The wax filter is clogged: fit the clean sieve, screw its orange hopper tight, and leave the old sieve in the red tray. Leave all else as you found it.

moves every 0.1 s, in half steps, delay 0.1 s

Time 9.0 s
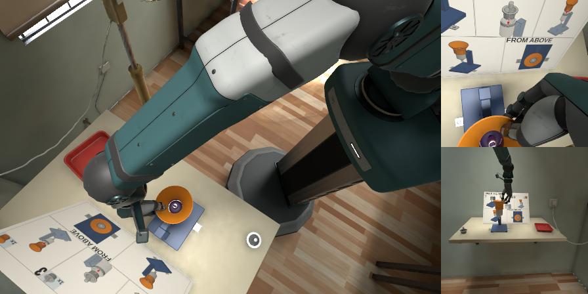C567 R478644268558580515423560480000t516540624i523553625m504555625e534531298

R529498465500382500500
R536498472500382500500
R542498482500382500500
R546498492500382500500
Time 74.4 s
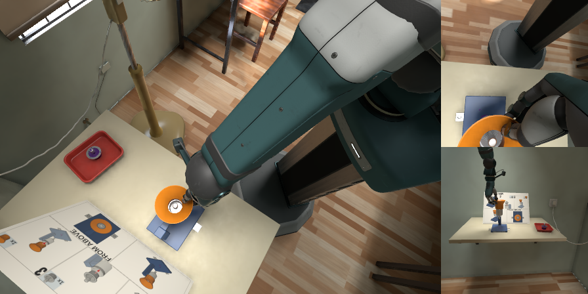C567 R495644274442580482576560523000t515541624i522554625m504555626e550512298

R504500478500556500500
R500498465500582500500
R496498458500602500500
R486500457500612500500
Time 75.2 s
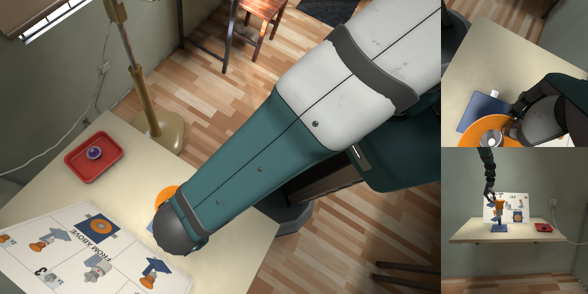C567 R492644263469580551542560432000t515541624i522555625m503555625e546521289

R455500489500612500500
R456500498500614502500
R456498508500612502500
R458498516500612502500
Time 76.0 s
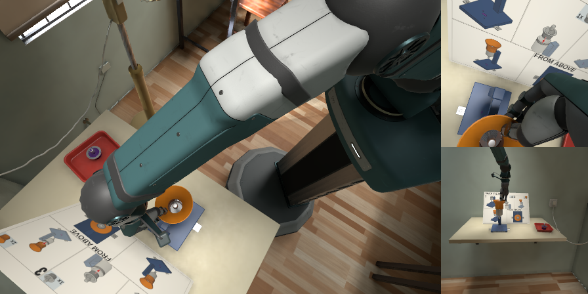C567 R479644267555580526428561466000t515541624i521554625m503555625e535532295

R492498543500612500500
R502498545500612500500
R510500543500612500500
R519498540500612500500
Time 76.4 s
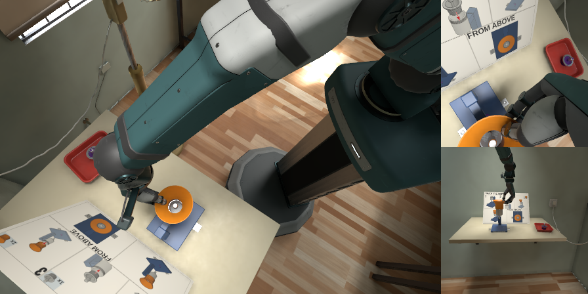C567 R478644274555580476427560531000t515541624i521554625m503555625e535528302

R528498536500612500500
R535500529500614500500
R541500520500614500500
R543498510500612498500
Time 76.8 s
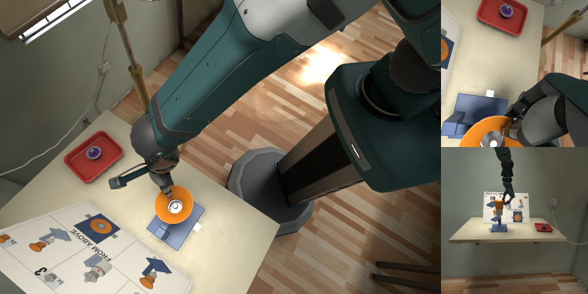C567 R483644279518580443475560576000t515541624i521554625m503555625e539519306

R544498502500612498500
R544500492500614498500
R542498484500610498500
R532498480500590498500
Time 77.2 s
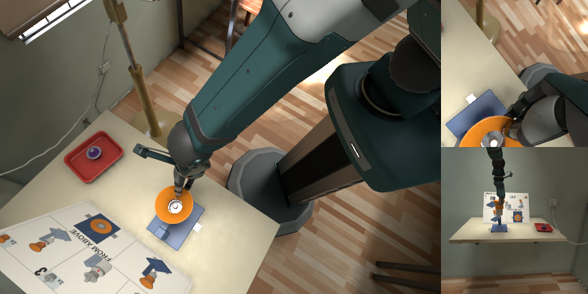C567 R490644279470580448540560569000t515541624i521554625m503555625e545513305

R520500481500566500500
R510500490500536500500
hold
Rt503517493m501493497
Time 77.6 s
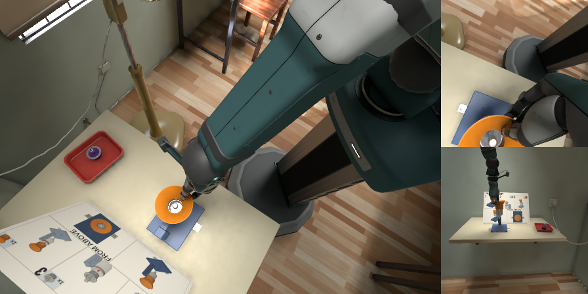C567 R494644277451580464564560548000t515541624i521554625m503555625e548512301

R500498500500500500500
hold
Rt502513495i499491497m501494498
Rt501504499i500497499m500498499
Rt500499500i500501500m500501500
Rt500497500i500503500m499503500
Rt500495500i500505500m500505500
Rt500493500i500506500m500505499
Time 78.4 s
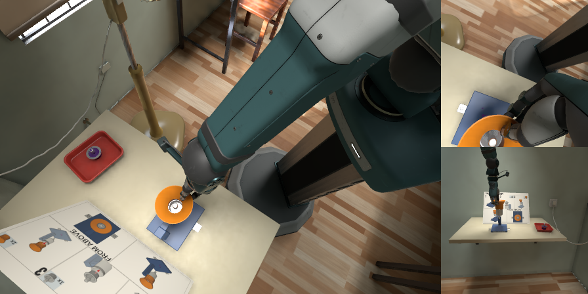C567 R494644277452580464564560548003t515539624i522557625m504557626e548512301

Rt500495500i500503500
Rm500501500
R498500502500496500500t500499500i499500500
R492500509500474500500
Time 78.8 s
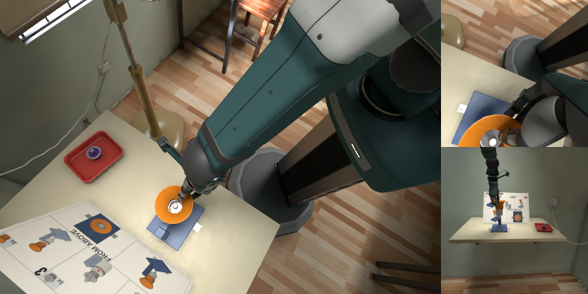C567 R494644277452580464564560548013t515533624i522561625m504562625e548512301

R483500515500446500500
R472500519500418500500
R462500517500398500500
R457500510500388500500
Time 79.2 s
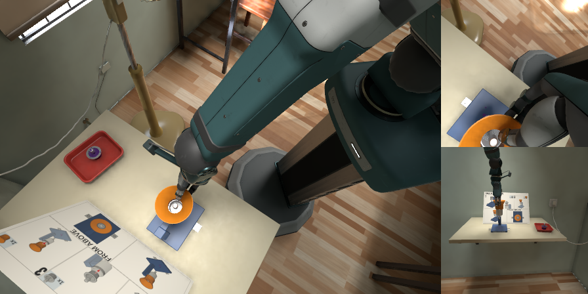C567 R491644279468580449542560568013t515533624i521561625m504561626e546513304

R456500504500386500500
R456500494500386500500
R458500484500386500500
R464500475500388502500
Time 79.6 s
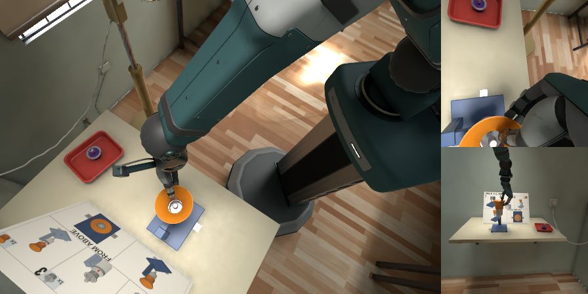C567 R483644279517580442478560577013t515533624i521561625m504561626e540518307

R469500468500388502500
R479500461500388502500
R485500459500386500500
R494500456500386500500
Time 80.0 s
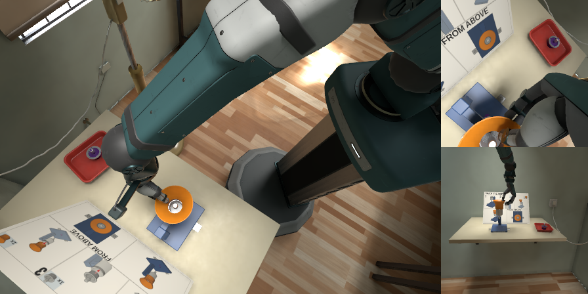C567 R478644274554580474428560535013t515533624i521561625m504561626e535526303

R502500456500388502500
R514500458500388502500
R524500462500388500500
R529500467500388500500
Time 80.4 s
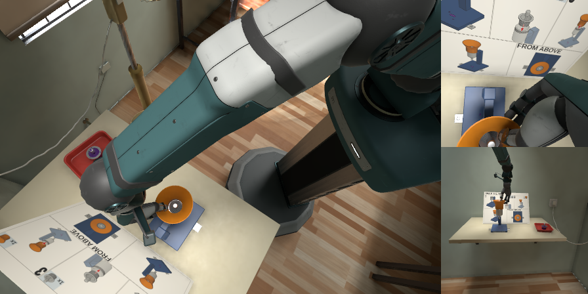C567 R478644267555580523426560469013t515533624i521561625m504561626e534532296

R533498474500388500500
R540498483500388500500
R545500490500388500500
R545500500500386500500
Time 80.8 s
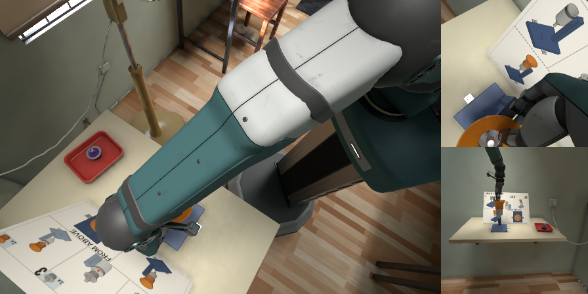C567 R484644262519580557474560424013t515533624i521561625m504561626e539530290

R543500510500386500500
R541500518500388500500
R536498525500388498500
R529498532502388498500
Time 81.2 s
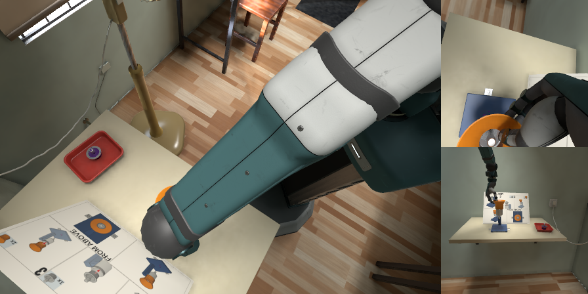C567 R492644263469580552539560430013t515533624i521561625m504561626e545522289

R521500539500388500500
R514500543500388500500
R506500544500390498500t500504500i500496500m501496500
R499500536500408498500t501504499i500497499m501498499
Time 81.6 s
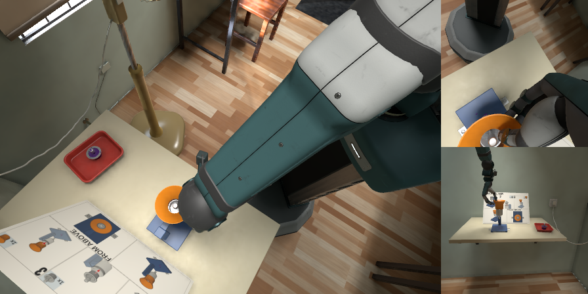C567 R495644270441580512578561483013t515533624i521561625m504561626e549515293

R495500526500434500500t500503500i500496500m500495499
R495500513500464500500t500503500i500496500m500495500
Rt500502501
Rt500503501i500497500m500501500
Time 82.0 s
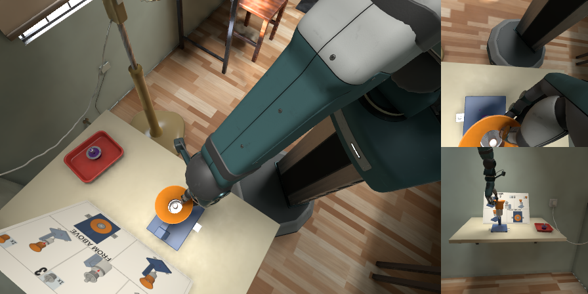C567 R495644274442580482576560524005t515537624i521557625m504557625e549513298

Rt500504500i500501500
Rt500505500i500501500
Rt500507498i500494498m500495499
Rt501512495i499488496m500491497
R500500498500504500500t502518492i499484494m501490496
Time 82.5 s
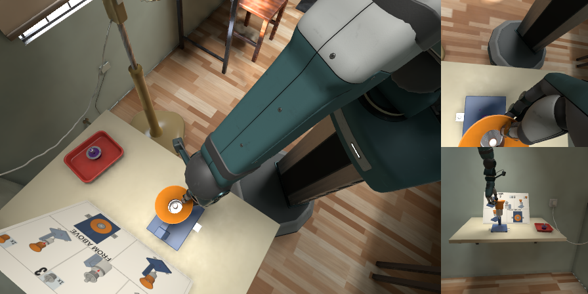C567 R495644274443580482576560524001t515541625i521556626m504557626e549513298

R502500488500526500500i499486494
R504500478500554500500t502519492
R500500465500584500500
R496500456500604500500m500491496
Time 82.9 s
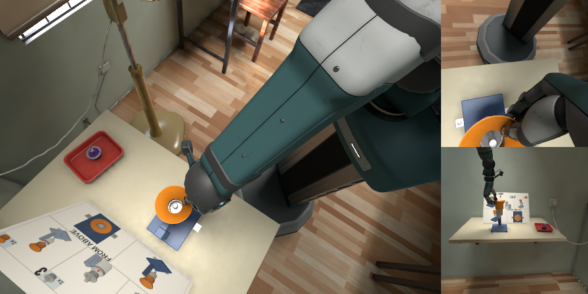C567 R496644272440580498580560502000t515541624i521555625m505556625e549513296

R486500455500612500500
R477500459500614500500
R470500466500614502500
R462500473500614502500
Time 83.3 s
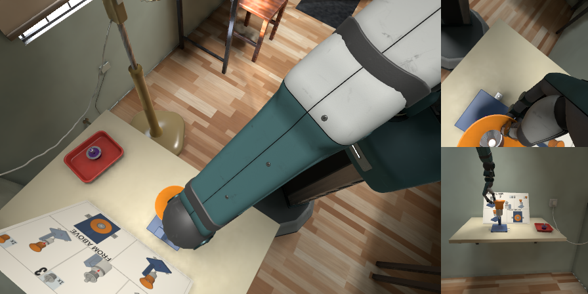C567 R493644264463580548550560437000t516541624i521555625m505556625e546521289

R459500480500614502500
R455500489500612502500
R453500499500612502500
R456500508500614502500
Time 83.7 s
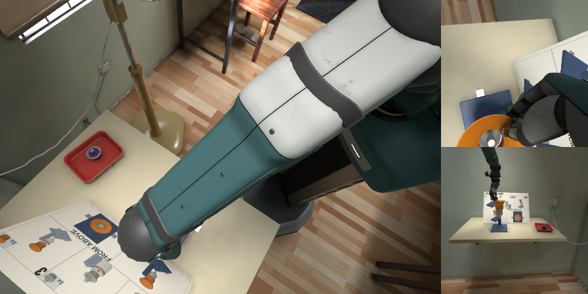C567 R486644262505580560494560421000t516541624i521555625m505555625e541528289

R458498516500612502500
R463500525500612500500
R467500532500612500500
R474498538500612502500
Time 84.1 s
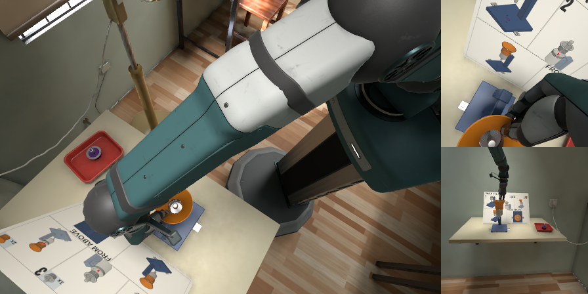C567 R480644265548579537437561452000t516540624i521554625m505555625e535533293

R484498542500612502500
R492498543500612500500
R502498543500614500500
R512498543500614500500
